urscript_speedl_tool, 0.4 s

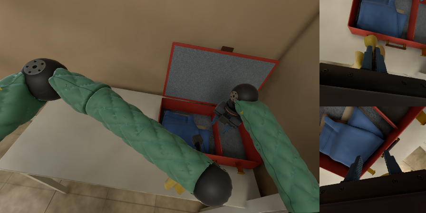R 345 542 361, 0 100 0, 68 0 -73, 50. L 169 509 194, 7 82 57, 99 0 -12, 6. Base. Camera 799, 9 76 64, 99 -12 0

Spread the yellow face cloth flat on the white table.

speedl(in_tool([0.000, 0.000, 0.000, 0.00, 0.00, 0.00]), a=5) # right
rq_move(140) # right
speedl(in_tool([0.111, -0.123, -0.141, 0.00, 0.08, 0.00]), a=5) # left
rq_move(248) # left
set_base([0.000, 0.000, 0.000])
